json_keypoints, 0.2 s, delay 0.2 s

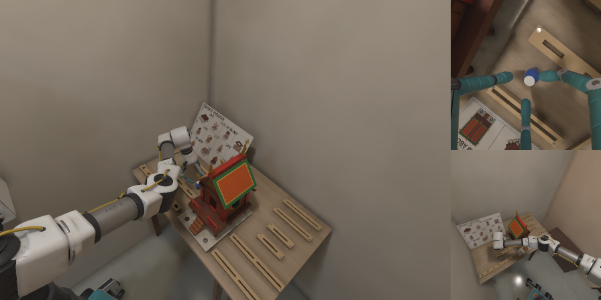R 717 -190 80, 6 -24 -97, 27 94 -21, 43, tips 0 -28 200, 25 14 200, -25 14 199. Base. Camera 69 -596 1037, 67 27 -69, 44 -90 7
{"arm": {"points": [710.1, -161.8, 196.7, 708.7, -219.9, 87.0, 726.0, -160.4, 73.6], "thumb": [0.0, -27.9, 199.5], "index": [24.6, 13.8, 199.7], "middle": [-24.6, 14.1, 199.4]}, "base": [0.0, 0.0, 0.000]}

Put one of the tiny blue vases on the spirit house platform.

{"arm": {"points": [709.7, -160.3, 158.5, 708.2, -218.6, 48.9, 725.6, -158.8, 35.3], "thumb": [0.0, -27.8, 199.2], "index": [24.9, 13.9, 199.7], "middle": [-24.5, 14.9, 199.6]}}
